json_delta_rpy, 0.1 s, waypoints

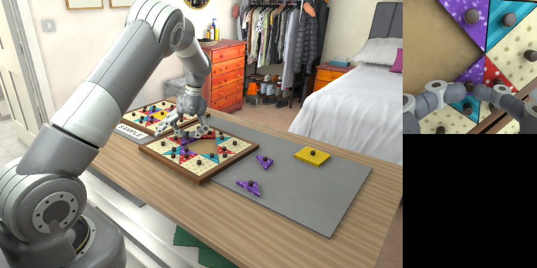R 651 227 43, -10 12 -99, -65 75 16, 8, tips 0 -17 158, 30 114 165, 0 14 160, -30 115 165. Base. Camera -46 -461 533, 67 59 -44, 66 -75 -1

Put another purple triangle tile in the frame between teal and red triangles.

{"arm": {"position": {"x": 0.1, "y": 1.1, "z": -3.6}, "grip": 0.00, "thumb": {"thumb_x": 0.0, "thumb_y": 1.0, "thumb_z": -1.2}, "index": {"index_x": 0.0, "index_y": 0.1, "index_z": -0.1}, "middle": {"middle_x": 0.0, "middle_y": -2.6, "middle_z": -1.3}, "ring": {"ring_x": 0.0, "ring_y": 0.7, "ring_z": -0.3}}, "base": {"forward": 0.1, "left": 0.0, "turn_left": 0.0}}
